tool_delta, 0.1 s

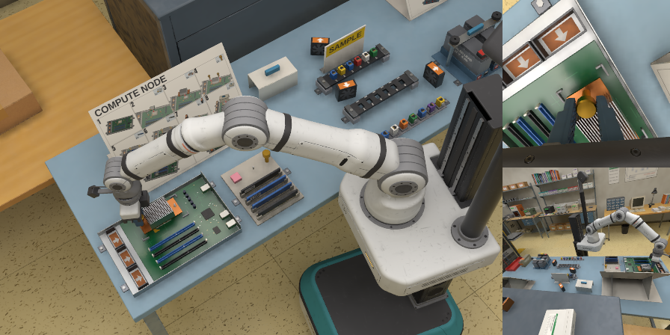R -401 1485 798, 0 100 0, -8 0 100, 23. Base. Camera 1558, -5 84 54, 100 6 0

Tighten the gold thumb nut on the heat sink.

R500498500501499557494 B500500500
